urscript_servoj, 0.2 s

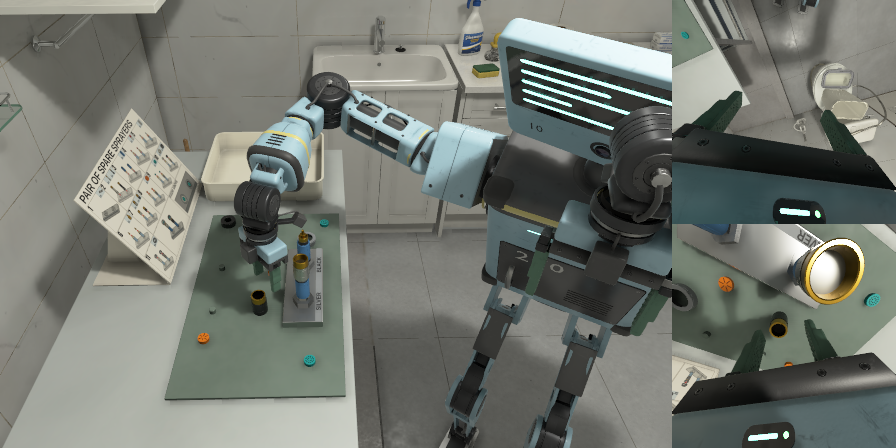R joints 55 105 -40 110 99 -74 29, 352 -553 115, 0 0 -100, 31 95 0, 56. L joints 150 10 -76 76 119 -115 76, 431 23 450, 0 0 -100, 0 100 0, 110. Torso joints 398. Base. Camera 931 -19 912, -65 -40 -64, -52 85 0
servoj([0.9571, 1.8382, -0.6979, 1.9285, 1.7241, -1.2974, 0.5055]) # right
rq_move(126) # right
servoj([2.6239, 0.1755, -1.3241, 1.3197, 2.0807, -2.0047, 1.3307]) # left
rq_move(0) # left
set_torso([0.398])
set_base([0.000, 0.000, 0.0000])

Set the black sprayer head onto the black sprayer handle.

servoj([0.9420, 1.7866, -0.6944, 1.8600, 1.6953, -1.3027, 0.3139]) # right
